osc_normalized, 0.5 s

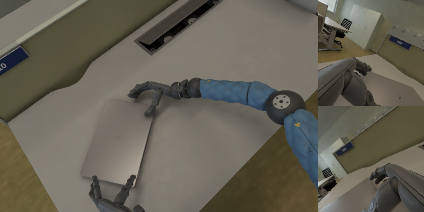R 790 -147 793, 7 93 -36, 100 -5 8, 82, tips 17 -2 123, 28 96 125, 6 96 124, -17 96 121. L 610 84 821, 74 -50 -45, -58 -82 -3, 96, tips 17 13 122, 29 -106 124, 6 -107 125, -18 -107 121. Camera 358 -10 1549, 43 -21 -88, -63 -77 -12

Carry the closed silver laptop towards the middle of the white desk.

[-0.007, 0.015, 0.015, 0.010, 0.015, -0.067, -0.71, 0.000, 0.000, 0.000, 0.000, 0.000, 0.000, 0.000, 0.000, 0.000, 0.000, 0.000, 0.000, 0.012, 0.082, 0.087, -0.008, 0.086, -0.090, -1.00, 0.000, 0.000, 0.000, 0.000, 0.000, 0.000, 0.000, 0.000, 0.000, 0.000, 0.000, 0.000]
